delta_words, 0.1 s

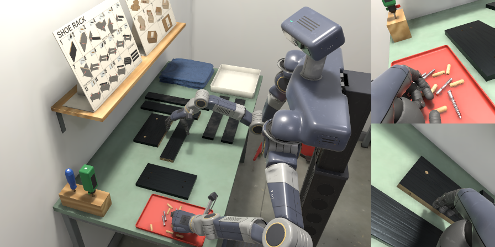R -36 1034 1256, 0 100 0, -95 0 31, 92, tips 15 -7 124, 21 100 125, 4 100 125, -12 101 122, -28 101 104. L 1 1073 753, 6 89 44, 95 8 -30, 8, tips 17 -31 106, 18 -64 108, 6 -43 74, -10 -40 66, -21 -39 59. Base. Camera 1093, 0 62 79, 100 0 0

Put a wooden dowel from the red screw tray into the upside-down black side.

R right 0 close 1t500499500i500499500m500499500r500500500l500500500 L left 1 down 12 near 1 open 1t500501500i500500500m500500500r500500500l501499500 B500500500
